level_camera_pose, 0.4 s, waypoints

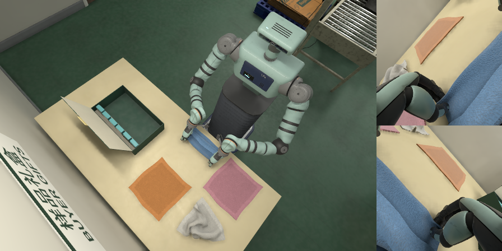R 85 1243 474, 5 100 5, -68 7 -73, 5, tips 14 34 102, 18 52 104, 3 52 104. L 238 1243 329, 5 100 6, 69 -7 72, 7, tips 14 -32 102, 18 -50 104, 4 -54 105. Base. Camera 1257, 7 91 41, 100 -7 0
R521811369505600505432507427005t500500500i500500500m500500500 L560811332505600506569493572007t500500500i500500500m500500500 B500500500

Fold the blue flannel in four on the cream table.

R521811369504600505432506427010t499496502i500498500 L560811332505600506569493572010t500502501i500502500m500501500
